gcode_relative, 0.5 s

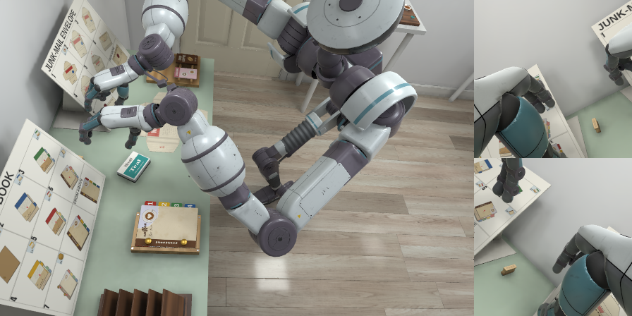R 795 -287 934, 37 -5 -93, 92 -10 38, 37, tips 22 18 153, 22 97 155, 9 54 93. L 826 -114 988, 34 -16 -93, -84 39 -38, 89, tips 21 -3 154, 30 -112 155, 6 -112 154. Base. Camera 928 509 1773, -41 -42 -81, -84 52 15

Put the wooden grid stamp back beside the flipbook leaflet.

M2
